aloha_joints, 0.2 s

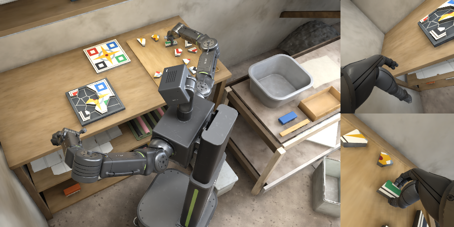R joints 102 80 -122 61 81 -41 35, 478 -700 23, 0 0 -100, 71 -70 0, 29, tips 13 17 104, 20 59 105, 6 58 105, -8 34 50, -18 33 45. L joints -33 134 16 116 78 -25 57, 519 268 111, 0 -1 -100, -98 18 0, 79, tips 13 7 104, 20 -85 106, 5 -85 105, -8 -34 55, -18 -33 50. Torso joints 637. Base. Camera -242 790 1492, 25 -54 -80, -87 -48 6
[-0.570, 2.335, 0.275, 2.032, 1.367, -0.444, 1.000, 0.98, 0.013, 0.007, 0.104, 0.020, -0.085, 0.106, 0.005, -0.085, 0.105, -0.008, -0.034, 0.055, -0.018, -0.033, 0.050, 1.774, 1.399, -2.121, 1.058, 1.408, -0.711, 0.609, 0.36, 0.013, 0.017, 0.104, 0.020, 0.059, 0.105, 0.006, 0.058, 0.105, -0.008, 0.034, 0.050, -0.018, 0.033, 0.045, 0.637, 0.000, 0.000, 0.000]

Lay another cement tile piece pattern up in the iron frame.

[-0.569, 2.334, 0.274, 2.033, 1.367, -0.444, 0.999, 0.98, 0.013, 0.007, 0.104, 0.020, -0.084, 0.106, 0.005, -0.085, 0.105, -0.008, -0.034, 0.056, -0.018, -0.033, 0.049, 1.804, 1.414, -2.104, 1.077, 1.386, -0.750, 0.606, 0.18, 0.014, 0.031, 0.101, 0.020, 0.052, 0.104, 0.005, 0.050, 0.103, -0.008, 0.034, 0.049, -0.018, 0.034, 0.044, 0.637, 0.000, 0.000, 0.000]
